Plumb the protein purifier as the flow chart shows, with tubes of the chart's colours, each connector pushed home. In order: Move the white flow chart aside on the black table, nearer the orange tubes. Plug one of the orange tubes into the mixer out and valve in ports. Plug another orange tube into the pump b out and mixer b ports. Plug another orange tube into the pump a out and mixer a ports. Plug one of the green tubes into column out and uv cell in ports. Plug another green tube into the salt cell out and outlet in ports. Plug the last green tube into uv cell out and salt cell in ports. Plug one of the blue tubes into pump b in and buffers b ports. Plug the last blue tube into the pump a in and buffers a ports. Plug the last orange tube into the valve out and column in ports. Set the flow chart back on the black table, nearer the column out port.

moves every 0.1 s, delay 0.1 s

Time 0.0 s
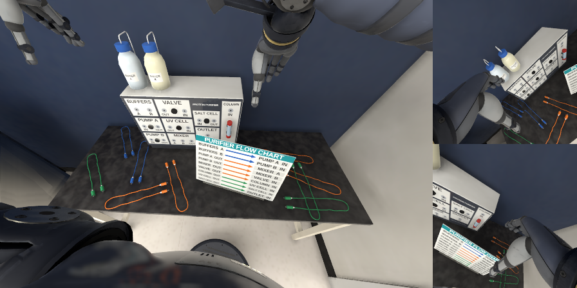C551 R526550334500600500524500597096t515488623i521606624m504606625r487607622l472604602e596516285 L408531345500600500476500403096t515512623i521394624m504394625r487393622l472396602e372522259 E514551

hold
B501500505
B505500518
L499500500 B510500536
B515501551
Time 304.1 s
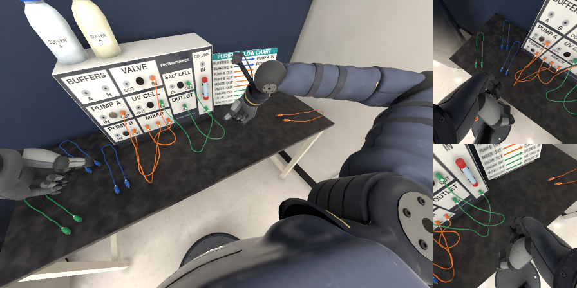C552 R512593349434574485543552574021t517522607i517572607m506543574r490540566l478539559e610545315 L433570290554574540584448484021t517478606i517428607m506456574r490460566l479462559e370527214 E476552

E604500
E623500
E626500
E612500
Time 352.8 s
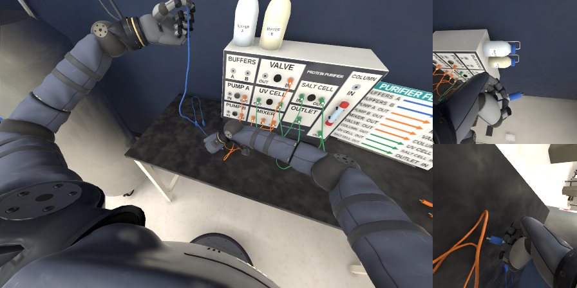C552 R499642363500569572425548455000t516536606i519552608m506545563r490543556l478542551e574580291 L486519368586453479457455422000t518464607i520449608m506456564r490458557l478459552e386565304 E521552

R501469500507493495500 L505541507489495510500
R504479502514486490500 L508550509488495512500
R506490503519480485500 L509554511487495513500t500495498m500500501r500500501
R507492505521477484500 L511555511487494513500
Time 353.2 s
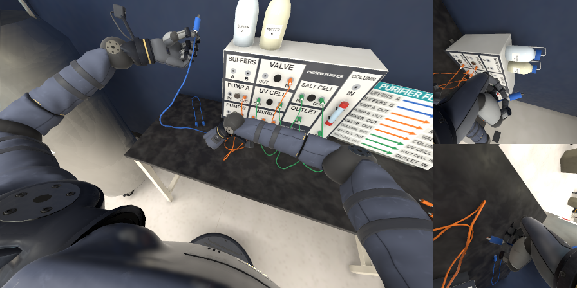C552 R500632364494555584442566453000t516536606i519552608m506545563r490543556l478542551e578574292 L490539372594466493471436429000t518464607i520448608m506456564r490458557l478459552e384563303 E521552

R509487508520476484500 L512555511487494514500t500494497i500505497
R511481511520475485500 L513555511486494515500i501506497m500500499r500499499l500499499
R513475514520474486500 L513555512486494515500t500493496i501507496r500499498e511500514
R516467517519473489500e520474497 L514555512486493515500t501492496m500499498e514503516
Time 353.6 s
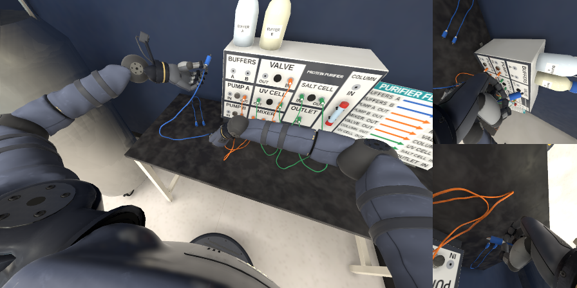C552 R504623369471531590476589461000t516536606i519552608m506545563r490543556l478542551e584567292 L495564378599486506492419442000t518464607i519449608m506456564r490457557l478458552e387563307 E521552

R518459519518474491500 L515554511487493515500t501491496i502508495e519509519
R520455521516476494500 L516555511487494515500e521510520
R521453521514478497500 L515555511488494514500
R523451522514481499500 L515554512489494513500
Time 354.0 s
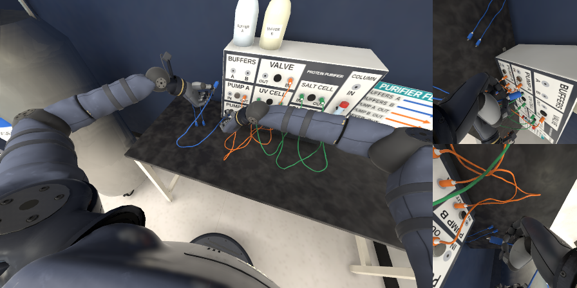C552 R511604377442514580495598479000t516536606i519552608m506545563r490543556l478542551e593556289 L502588383598509515514410459000t518463607i519449608m506455563r490457556l478458551e396567315 E521552

R525451522512484499500 L515555512489494513500
R527452523509488499500 L514555512489495513500
R527455522507492500500 L514554512490495512500
R524462519 L514552513491495512500e534510517
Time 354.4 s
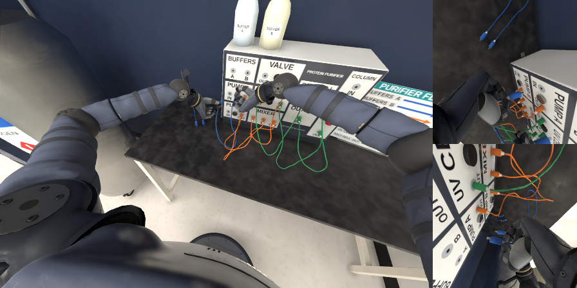C552 R522583386428504570498600492000t516536606i519552608m506545563r490543556l478542551e597555287 L507613388594529520533409475000t518463607i519449608m506455563r490457556l478458551e408574323 E521552

R518473517 L513548513492495511500
R508486515 L512539513493495510500
R501496512 L511529512494496508500
R499500506 L510515512496498505500
